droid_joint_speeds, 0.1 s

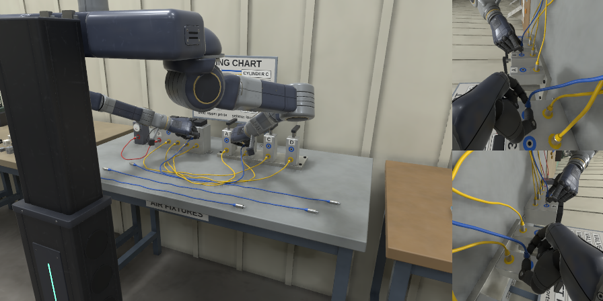R joints 32 76 -110 61 -36 14 53, 688 -97 932, 76 2 -64, -3 100 0, 2, tips 18 34 107, 19 57 108, 7 45 63, -10 43 57, -22 42 51. L joints 39 70 -107 55 -8 27 24, 687 143 932, 77 -16 -62, 3 98 -21, 3, tips 17 -34 106, 18 -58 108, 7 -45 63, -10 -43 56, -22 -42 51. Torso joints 646. Base. Camera -538 -563 1366, 86 39 -33, 41 -91 0

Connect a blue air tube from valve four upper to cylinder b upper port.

[-0.05, -0.03, 0.05, -0.11, 0.01, 0.06, -0.04, 1.00, 0.000, 0.000, 0.000, 0.000, 0.000, 0.000, 0.000, 0.000, 0.000, 0.000, 0.000, 0.000, 0.000, 0.000, 0.000, -0.07, 0.00, 0.02, -0.12, 0.01, 0.06, 0.01, 0.99, 0.000, 0.000, 0.000, 0.000, 0.000, 0.000, 0.000, 0.000, 0.000, 0.000, 0.000, 0.000, 0.000, 0.000, 0.000, 0.000, 0.000, 0.000, 0.00]
